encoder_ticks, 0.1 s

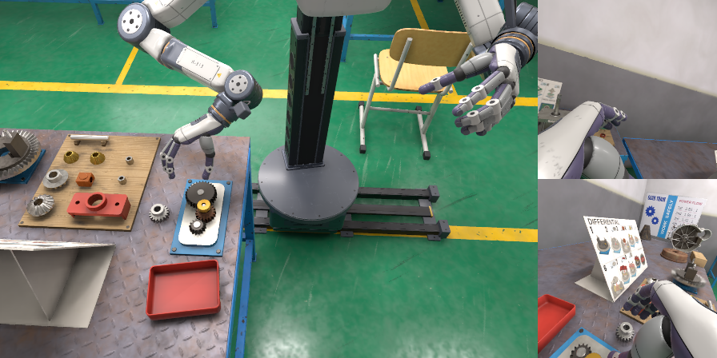R joints 9 59 -37 122 -6 -105 137, 455 -434 909, 49 -23 -84, -1 -97 26, 59, tips 15 10 124, 21 83 125, 4 84 125, -12 85 122, -27 89 109. L joints 42 22 -28 107 -123 48 -132, 603 -5 1184, 10 -89 -44, -93 8 -36, 96, tips 15 12 123, 21 -106 124, 4 -106 125, -13 -107 122, -28 -104 102. Torso joints 752. Base. Camera 1004 -337 1547, -62 10 -78, 15 99 0
2154,2716,1622,3434,1977,857,3605,59,15,10,124,21,83,125,4,84,125,-12,85,122,-27,89,109,2523,2302,1733,3264,644,2595,550,96,15,12,123,21,-106,124,4,-106,125,-13,-107,122,-28,-104,102,752,0,0,2048

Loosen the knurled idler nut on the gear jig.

2210,2663,1660,3388,2093,787,3589,50,16,22,123,21,77,125,4,82,125,-12,79,122,-27,81,110,2523,2302,1733,3265,644,2595,551,96,15,12,123,21,-106,124,4,-106,125,-13,-107,122,-28,-104,102,752,0,0,2048
